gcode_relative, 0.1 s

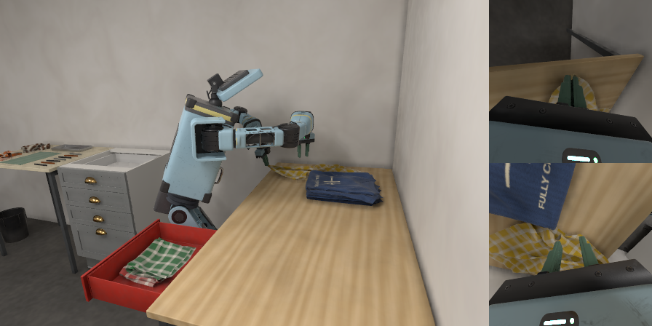R 560 -5 992, 0 8 -100, -100 -8 -1, 33. L 408 224 890, 28 16 -95, 64 70 31, 2. Base. Camera -40 -1550 1448, 16 94 -29, 98 -18 -5

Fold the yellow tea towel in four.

T1 G91 G1 X4.1 Y5.0 Z-0.8 A-0.7 B0.0 C1.5 S33.4
T2 G91 G1 X-7.2 Y1.7 Z1.8 A0.5 B0.0 C0.0 S0.0
